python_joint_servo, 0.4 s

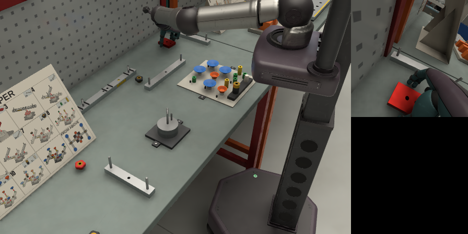R joints -4 104 -76 50 54 48 85, 640 -350 17, 19 -7 -98, -33 -95 0, 70, tips 15 4 124, 24 89 125, 6 89 125, -10 40 66, -21 39 60. Torso joints 863. Base. Camera 35 1149 909, 27 -71 -65, -94 -35 0
arm.servo_j([-0.063, 1.809, -1.319, 0.865, 0.942, 0.829, 1.489])
arm.gripper.move(0.070)
arm.move_thumb(0.015, 0.004, 0.124)
arm.move_index(0.024, 0.089, 0.125)
arm.move_middle(0.006, 0.089, 0.125)
arm.move_ring(-0.010, 0.040, 0.066)
arm.move_little(-0.021, 0.039, 0.060)
torso.move(0.863)
base.move(0.000, 0.000, 0.000)

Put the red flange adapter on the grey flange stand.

arm.servo_j([-0.063, 1.811, -1.317, 0.865, 0.942, 0.826, 1.490])
arm.gripper.move(0.058)
arm.move_thumb(0.015, 0.011, 0.124)
arm.move_index(0.024, 0.082, 0.125)
arm.move_middle(0.006, 0.083, 0.125)
arm.move_ring(-0.010, 0.040, 0.065)
arm.move_little(-0.021, 0.039, 0.059)
